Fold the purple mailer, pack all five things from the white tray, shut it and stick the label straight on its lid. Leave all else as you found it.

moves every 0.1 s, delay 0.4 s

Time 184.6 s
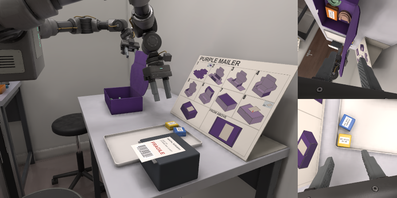C517 R515555424522593471425497434056e489456396 L475524532519557420593516534044e395477580

R504514497
R501506499500501499500
hold
hold
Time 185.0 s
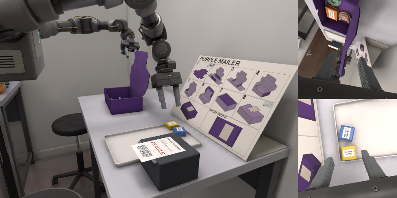C517 R522562420518592464411499453056e491462398 L475524532519557420593517534044e395477580

R500500500
R499506500500502500494
R498517500500504500500
R497525500500505500500
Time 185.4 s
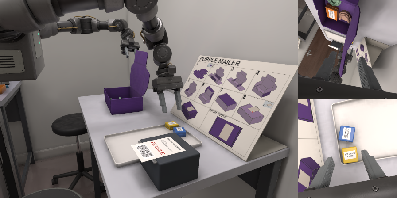C517 R522565419518591463410500455056e492466399 L475524532519557420593516534044e395477580

R498525500
R499520500
R499515500
R499510499
R500506499
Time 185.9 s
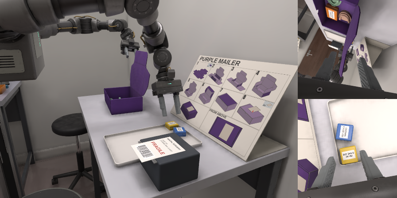C517 R521570419517591463409500459050e492470400 L475524532519557420593516534044e395477580

R501503500
hold
hold
R499500500
